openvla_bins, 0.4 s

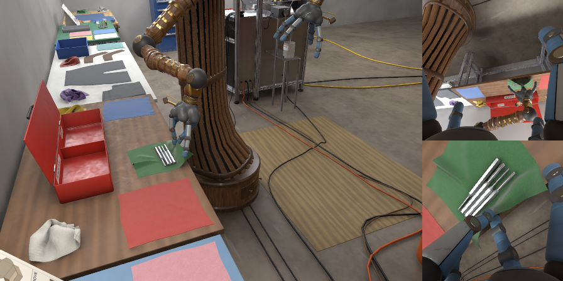R -144 1 1349, -31 87 37, 89 13 44, 0, tips 0 -9 183, 116 0 177, 1 5 181, -116 0 177. L 385 -435 1419, -31 82 47, 70 54 -47, 195, tips 0 110 179, 146 0 157, 0 -110 179, -146 0 157. Base. Camera 1599, -3 -86 -51

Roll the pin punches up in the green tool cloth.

110 126 119 144 146 91 0 128 128 128 128 128 128 128 128 128 128 128 128 128 128 128 128 128 128 255 128 128 128 128 128 128 128 128 128 128 128 128 128 128 128
